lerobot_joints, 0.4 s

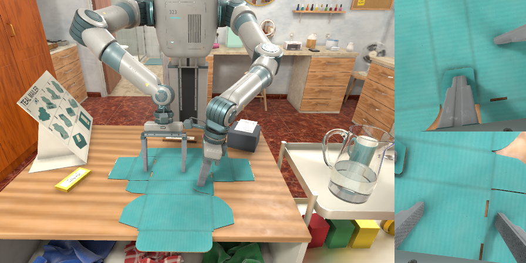R joints 88 13 -125 87 69 -52 88, 668 -51 17, 28 0 -96, 0 -100 0, 124. L joints 71 14 -88 51 87 -69 -54, 748 80 21, 0 -20 -98, -100 0 0, 0. Torso joints 701. Base. Camera 1380 72 547, -88 -1 -47, -1 100 1
{"right_j1.pos": 88.0, "right_j2.pos": 12.6, "right_j3.pos": -125.3, "right_j4.pos": 87.2, "right_j5.pos": 69.3, "right_j6.pos": -51.7, "right_j7.pos": 87.6, "right_grip.pos": 97, "left_j1.pos": 71.1, "left_j2.pos": 14.0, "left_j3.pos": -88.1, "left_j4.pos": 51.4, "left_j5.pos": 86.8, "left_j6.pos": -69.2, "left_j7.pos": -54.0, "left_grip.pos": 0, "t1.pos": 701.4, "forward.pos": 0.0, "left.pos": 0.0, "turn_left.pos": 0.0}

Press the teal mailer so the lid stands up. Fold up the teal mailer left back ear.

{"right_j1.pos": 86.8, "right_j2.pos": 12.3, "right_j3.pos": -125.7, "right_j4.pos": 85.9, "right_j5.pos": 69.1, "right_j6.pos": -50.9, "right_j7.pos": 87.1, "right_grip.pos": 97, "left_j1.pos": 74.1, "left_j2.pos": 19.3, "left_j3.pos": -87.4, "left_j4.pos": 58.4, "left_j5.pos": 86.6, "left_j6.pos": -73.1, "left_j7.pos": -51.9, "left_grip.pos": 0, "t1.pos": 700.1, "forward.pos": 0.0, "left.pos": 0.0, "turn_left.pos": 0.0}
